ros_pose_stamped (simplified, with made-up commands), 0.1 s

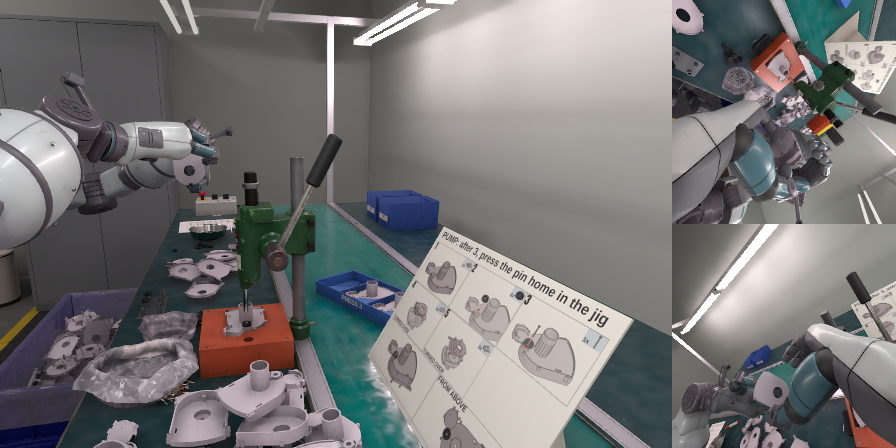R 657 41 1161, 14 93 -34, 99 -13 6, 85, tips 21 5 153, 30 110 154, 6 111 154. L 669 109 1149, -15 -93 33, -2 34 94, 20, tips 24 -29 134, 25 -85 136, 9 -56 79. Base. Camera 724 -904 1231, 26 94 -23, 96 -27 1
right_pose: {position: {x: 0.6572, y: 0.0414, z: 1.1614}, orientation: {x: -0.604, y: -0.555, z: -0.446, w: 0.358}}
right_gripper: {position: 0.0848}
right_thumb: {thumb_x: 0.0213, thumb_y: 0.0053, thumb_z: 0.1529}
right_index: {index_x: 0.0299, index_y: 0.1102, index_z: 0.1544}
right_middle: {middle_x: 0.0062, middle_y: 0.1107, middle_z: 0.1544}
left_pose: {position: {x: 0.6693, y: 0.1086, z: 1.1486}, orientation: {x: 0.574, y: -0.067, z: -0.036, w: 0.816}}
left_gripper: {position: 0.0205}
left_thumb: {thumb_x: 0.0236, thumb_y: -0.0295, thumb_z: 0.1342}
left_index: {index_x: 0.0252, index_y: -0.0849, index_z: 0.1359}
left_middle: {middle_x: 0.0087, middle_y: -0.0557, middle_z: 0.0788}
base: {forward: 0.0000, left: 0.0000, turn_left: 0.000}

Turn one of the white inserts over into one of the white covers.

right_pose: {position: {x: 0.6580, y: 0.0427, z: 1.1599}, orientation: {x: -0.604, y: -0.554, z: -0.446, w: 0.358}}
right_gripper: {position: 0.0845}
right_thumb: {thumb_x: 0.0214, thumb_y: 0.0054, thumb_z: 0.1529}
right_index: {index_x: 0.0298, index_y: 0.1101, index_z: 0.1543}
left_pose: {position: {x: 0.6685, y: 0.1073, z: 1.1504}, orientation: {x: 0.568, y: -0.064, z: -0.036, w: 0.820}}
left_gripper: {position: 0.0054}
left_thumb: {thumb_x: 0.0251, thumb_y: -0.0435, thumb_z: 0.1292}
left_index: {index_x: 0.0276, index_y: -0.0706, index_z: 0.1302}
left_middle: {middle_x: 0.0087, middle_y: -0.0558, middle_z: 0.0787}
